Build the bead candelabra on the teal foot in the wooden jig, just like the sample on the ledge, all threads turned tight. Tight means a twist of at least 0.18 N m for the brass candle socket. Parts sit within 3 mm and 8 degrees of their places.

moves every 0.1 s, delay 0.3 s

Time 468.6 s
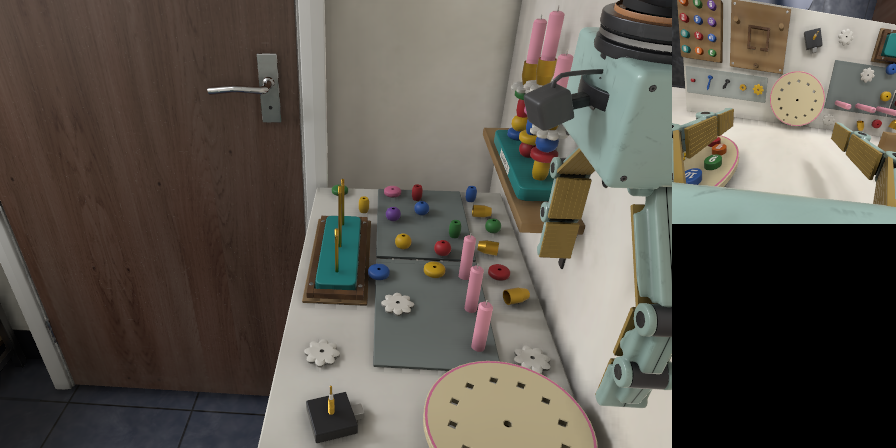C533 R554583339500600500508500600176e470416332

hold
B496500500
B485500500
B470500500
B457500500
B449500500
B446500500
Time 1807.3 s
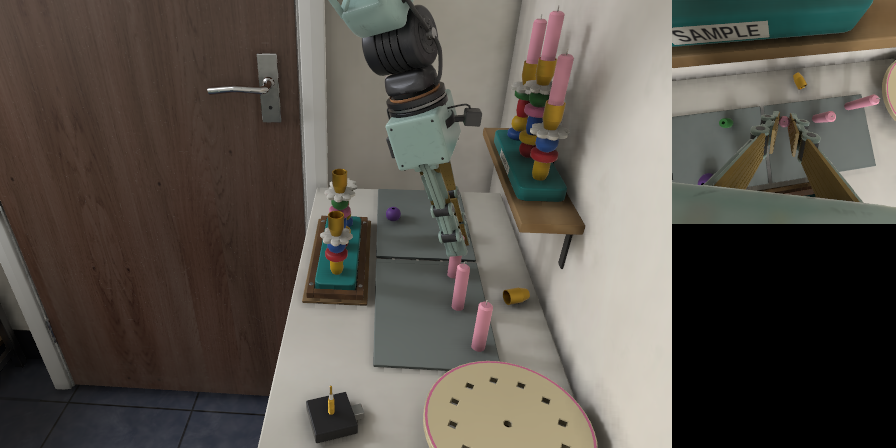C533 R550628436532594488467500406019e453464401

hold
hold
hold
hold
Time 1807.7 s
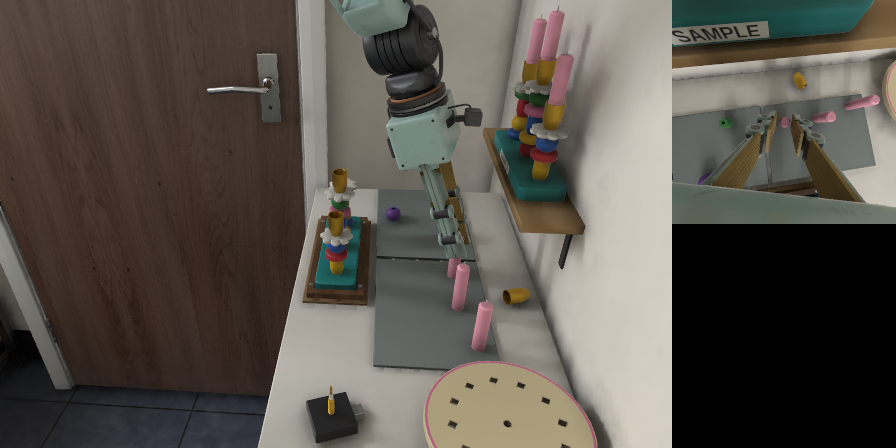C533 R550628436532594488467500406030e453464401

hold
hold
hold
hold
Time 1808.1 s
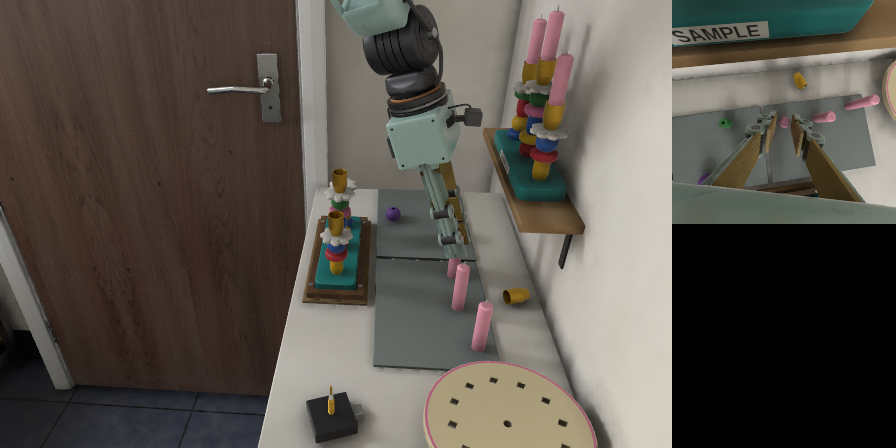C533 R550628436532594488467500406030e453464401

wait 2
R500483500
R500468500500500500506
R499466500
R500481500
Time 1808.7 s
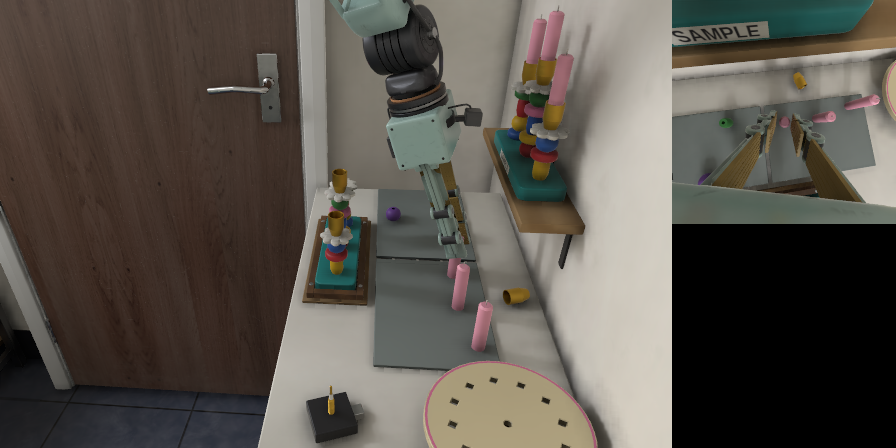C533 R549628436532594488467500406030e452463401

R500493500
hold
hold
hold
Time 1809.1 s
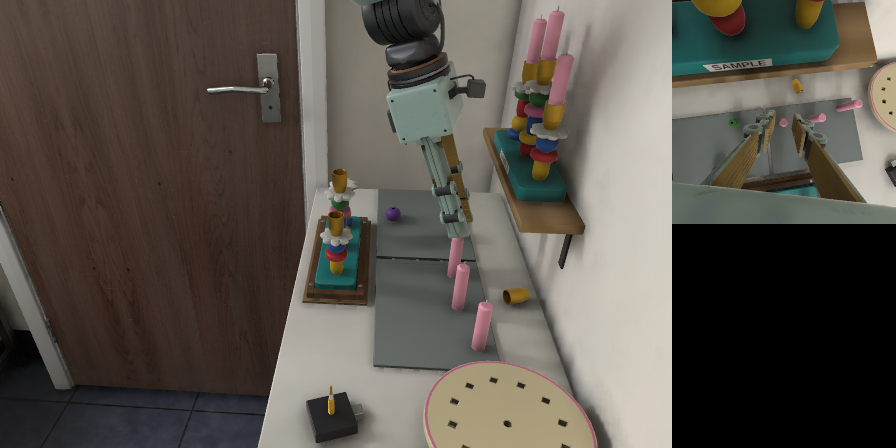C533 R549616436532594489467500406036e449457399

hold
hold
R500515500
R500530499
R500533500
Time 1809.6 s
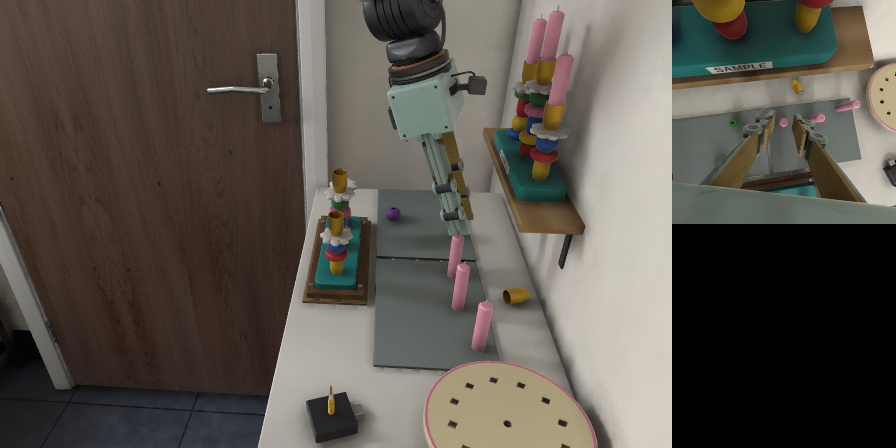C533 R549616436532594488467500406036e449457399

R499522500
R499509500501500499500
hold
R500500499
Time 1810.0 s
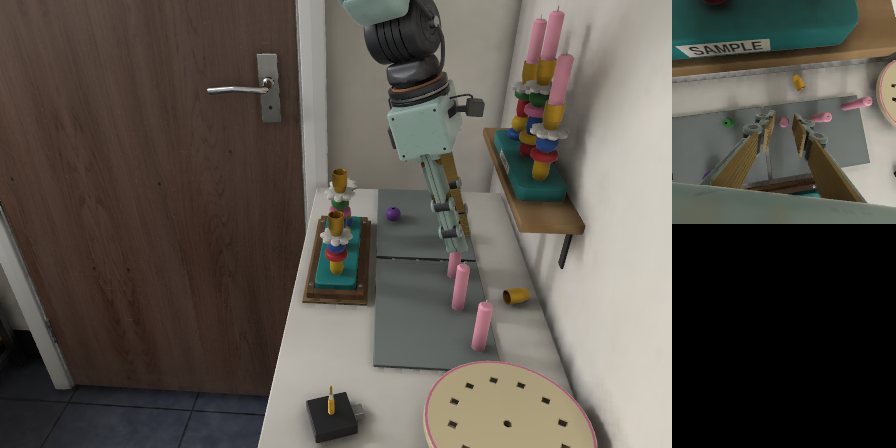C533 R549627436532594488467499406036e453463401

R500500500500500500478
hold
hold
hold
